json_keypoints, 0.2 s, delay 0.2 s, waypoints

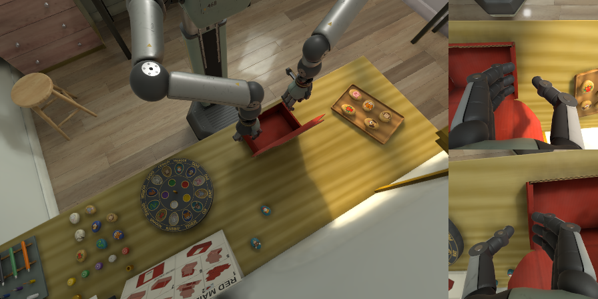R 509 -123 106, 0 1 -100, 0 100 1, 31, tips 0 -25 145, 23 23 146, 0 23 147, -23 23 147. L 487 138 132, 0 7 -100, 9 99 7, 30, tips 0 25 145, 23 -23 147, 0 -23 147, -23 -23 147. Base. Camera 804 -358 976, -31 13 -94, 49 87 -4
{"right": {"points": [509.4, -123.4, 225.7, 509.3, -148.1, 105.5, 509.3, -97.1, 105.9], "thumb": [0.0, -25.3, 145.1], "index": [23.0, 23.1, 146.3], "middle": [0.0, 23.4, 147.0], "ring": [-23.0, 23.3, 146.8]}, "left": {"points": [486.8, 129.5, 251.3, 489.1, 162.7, 133.3, 484.5, 112.8, 129.8], "thumb": [0.0, 24.7, 145.0], "index": [23.0, -23.0, 146.8], "middle": [0.0, -23.3, 146.7], "ring": [-23.0, -22.5, 146.7]}, "base": [0.0, 0.0, 0.000]}

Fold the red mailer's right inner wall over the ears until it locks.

{"right": {"points": [509.0, -124.0, 225.7, 508.4, -149.7, 105.8, 508.3, -99.0, 105.6], "thumb": [0.0, -26.0, 145.4], "index": [23.0, 21.8, 146.2], "middle": [0.0, 23.8, 147.1], "ring": [-23.0, 23.5, 146.9]}, "left": {"points": [486.1, 129.1, 251.6, 488.4, 162.7, 133.6, 483.8, 112.0, 130.1], "thumb": [0.0, 25.9, 145.1], "index": [23.0, -23.6, 147.3], "middle": [0.0, -24.4, 147.6], "ring": [-23.0, -23.2, 147.6]}, "base": [0.0, 0.1, 0.000]}
